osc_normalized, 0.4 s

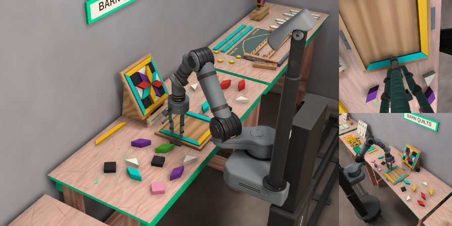R 514 -89 55, 2 -4 -100, -86 -50 0, 42. Base. Camera -412 1478 1377, 44 -71 -55, -85 -53 0

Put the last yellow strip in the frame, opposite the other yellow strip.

[0.326, 0.165, 0.104, 0.145, -0.236, -0.179, 0.75, 0.000, 0.000, 0.000]
